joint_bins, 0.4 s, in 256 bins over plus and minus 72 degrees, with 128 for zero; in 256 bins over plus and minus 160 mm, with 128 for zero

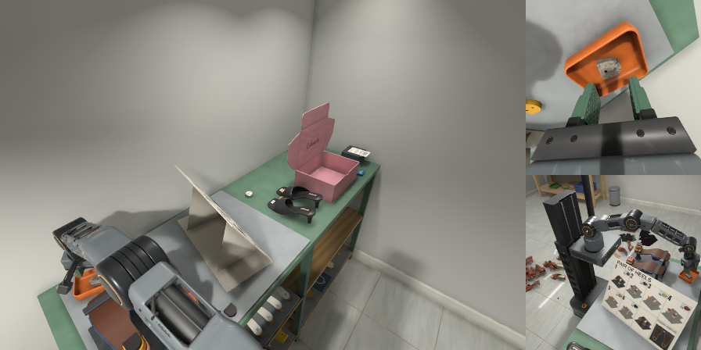R joints -6 64 49 -1 52 42, 729 68 82, 27 2 -96, 56 81 17, 43. Torso joints 551. Base. Camera -2 98 741, 54 -65 -53, -77 -64 0

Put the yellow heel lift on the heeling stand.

136 126 130 121 139 168 118 128 128 128 128
